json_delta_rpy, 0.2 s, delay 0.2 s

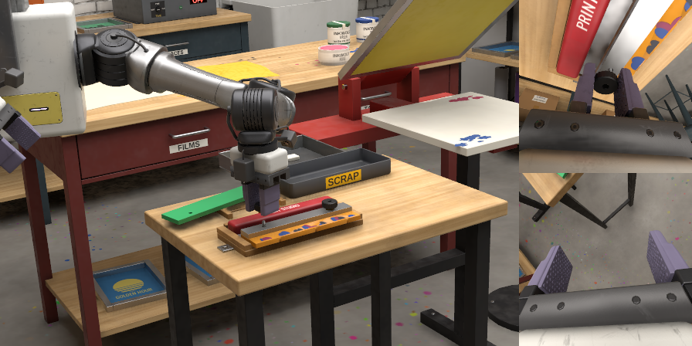R 492 57 198, 6 63 -77, 98 -19 -9, 94. L 561 461 74, 0 1 -100, 81 59 1, 26. Camera 1976 240 608, -94 15 -32, 17 98 -6

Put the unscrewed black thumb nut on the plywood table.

{"left": {"position": {"x": -18.1, "y": 0.7, "z": -0.8}, "rotation": {"roll": 0.1, "pitch": -0.1, "yaw": -23.4}, "grip": 0.16}}
